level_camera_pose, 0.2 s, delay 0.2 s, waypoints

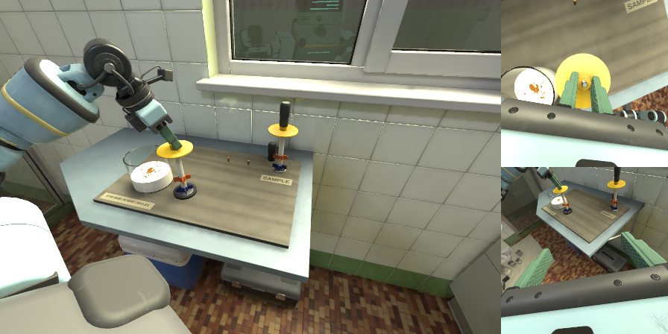R 230 144 90, -53 39 75, 80 -5 60, 110. L -194 255 470, 31 92 25, 64 0 -77, 20. Base. Camera 432, 0 58 82, 100 0 0
R558536273447539575580495560110 L452564367531592525564500423020 B500500500

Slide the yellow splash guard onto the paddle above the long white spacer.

L452564367531592525564500423018
